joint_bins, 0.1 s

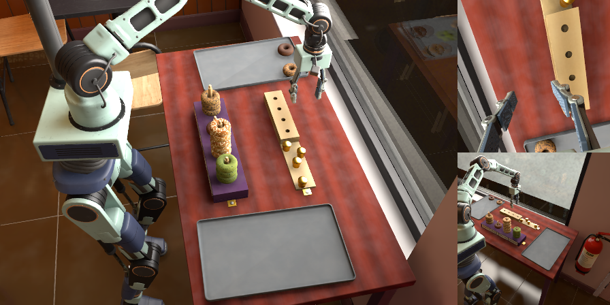R joints -36 65 -37 64 38 63 78, 636 194 80, -1 0 -100, -98 -18 1, 70. Torso joints 436. Base. Camera 359 -908 1113, 2 64 -76, 100 -4 -1

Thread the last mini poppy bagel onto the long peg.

128 128 128 128 128 128 128 130 128 128 132 128
